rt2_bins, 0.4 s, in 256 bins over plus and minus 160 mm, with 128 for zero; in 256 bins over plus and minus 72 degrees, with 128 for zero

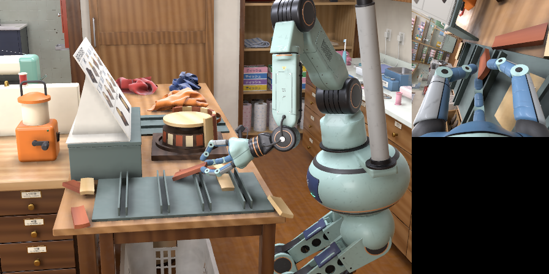R 405 206 71, 88 -27 -38, -38 5 -92, 27, tips 0 -15 143, 24 9 145, -23 9 146. Base. Camera 464 1737 633, -4 -95 -30, -100 4 0

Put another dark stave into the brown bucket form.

0 146 121 151 138 161 129 232 128 128 128 128 128 128 128 128 128 128 128 128
